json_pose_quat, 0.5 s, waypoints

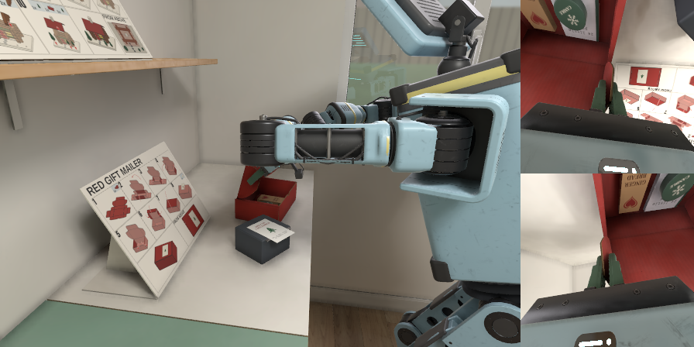R 653 -78 151, 63 27 -73, -41 91 -2, 8. L 581 146 152, 67 18 -72, -23 97 3, 8. Base. Camera -56 930 535, 58 -74 -34, -79 -62 2
{"right": {"position": [0.653, -0.078, 0.151], "rotation": [0.362, -0.200, 0.908, 0.067], "gripper": 0.008}, "left": {"position": [0.581, 0.146, 0.152], "rotation": [0.367, -0.103, 0.923, 0.056], "gripper": 0.008}, "base": [0.000, 0.000, 0.000]}

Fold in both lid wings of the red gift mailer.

{"right": {"position": [0.632, -0.071, 0.133], "rotation": [0.467, -0.094, 0.876, 0.075], "gripper": 0.004}, "left": {"position": [0.569, 0.126, 0.134], "rotation": [0.471, -0.190, 0.858, 0.080], "gripper": 0.007}}
